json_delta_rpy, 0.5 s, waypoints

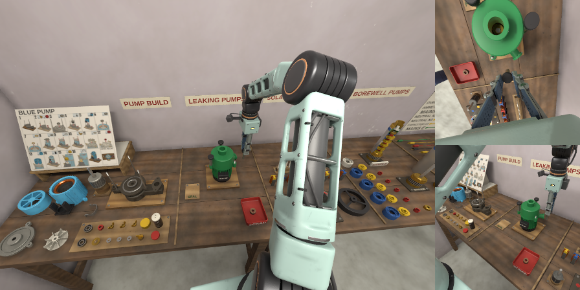R 587 -129 205, 0 -1 -100, 100 -1 0, 27. Base. Camera 2 119 779, 73 -14 -66, -19 -98 0

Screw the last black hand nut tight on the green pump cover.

{"arm": {"position": {"x": -24.7, "y": 47.2, "z": 34.8}, "rotation": {"roll": 0.4, "pitch": 0.2, "yaw": 60.5}, "grip": 0.14}, "base": {"forward": -0.1, "left": 0.0, "turn_left": 0.0}}
